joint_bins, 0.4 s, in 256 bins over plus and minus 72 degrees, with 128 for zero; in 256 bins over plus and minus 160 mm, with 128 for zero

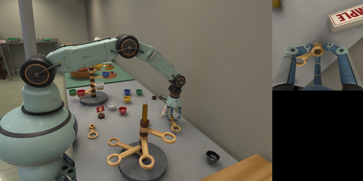R joints 7 65 59 1 50 -8, 637 -76 43, 1 0 -100, 100 2 1, 28, tips 0 -22 146, 19 12 146, -19 11 146. Torso joints 301. Base. Camera 67 -743 595, 39 83 -40, 91 -42 2

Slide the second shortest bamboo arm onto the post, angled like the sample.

134 104 155 129 126 85 24 128 128 128 128 128 128 128 128 128 128 128 128 128
